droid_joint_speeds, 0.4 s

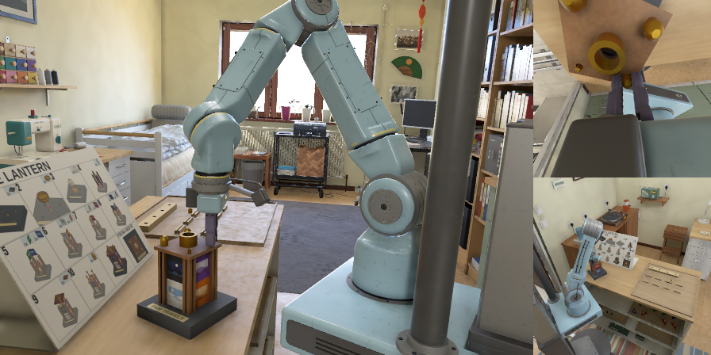R joints 5 28 61 131 -52 49 41, 315 249 149, 0 -1 -100, 52 -86 1, 13. Torso joints 564. Base. Camera -179 821 413, 54 -82 -19, -83 -56 4

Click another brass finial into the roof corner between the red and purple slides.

[0.00, 0.00, 0.00, 0.00, 0.00, 0.00, 0.00, 0.61, 0.000, 0.000, 0.000, 0.000]
